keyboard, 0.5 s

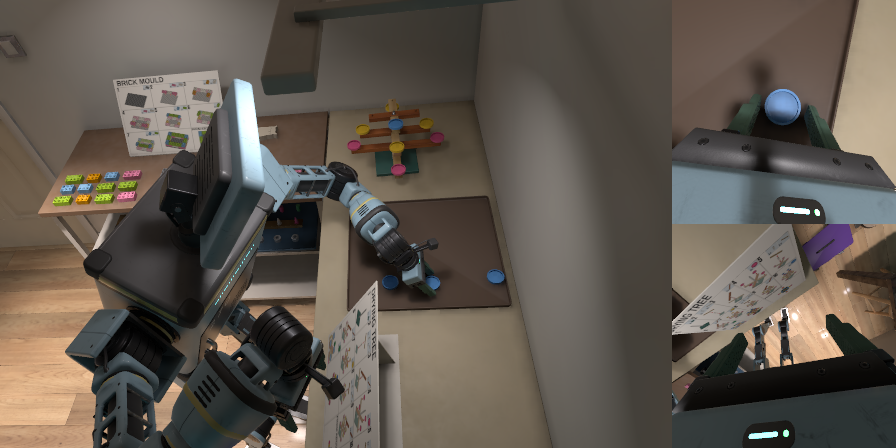R -164 871 367, 0 100 0, -40 0 -92, 110. L 117 1247 840, 49 87 -1, -5 2 -100, 62. Base. Camera 1274, -9 75 66, 99 12 0

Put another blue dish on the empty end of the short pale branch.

L> f3 x23
